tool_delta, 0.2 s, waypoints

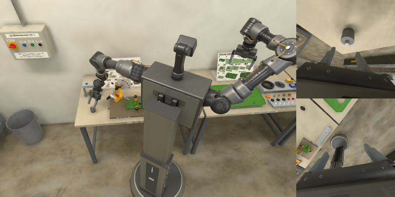R 597 690 993, 0 100 0, 88 0 -47, 110. L -466 1252 1146, -35 82 -45, 79 0 -62, 62. Base. Camera 1341, 2 71 70, 100 -3 0

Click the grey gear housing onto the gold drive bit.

R499500500 L503501503500500500500 B500500500
